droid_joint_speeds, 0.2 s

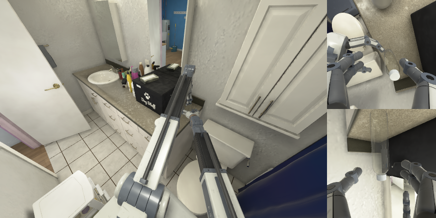R joints -39 84 178 -1 -14 -89, 694 347 172, 74 59 -34, -62 78 0, 81, tips 0 -50 145, 12 48 147, -12 48 147. L joints 20 106 264 0 -106 -137, 672 391 261, 0 0 -100, 46 89 0, 75, tips 0 47 146, 12 -46 147, -12 -46 147. Torso joints 671. Camera 25 56 790, 57 49 -66, 65 -76 0

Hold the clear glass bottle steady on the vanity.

[0.01, -0.08, 0.082, 0.05, 0.03, -0.05, 0.43, 0.000, 0.033, -0.002, 0.000, -0.022, 0.000, 0.000, -0.022, 0.000, 0.00, 0.00, 0.000, 0.00, 0.00, 0.00, 0.52, 0.000, -0.052, 0.000, 0.000, 0.057, 0.000, 0.000, 0.057, 0.000, 0.000]
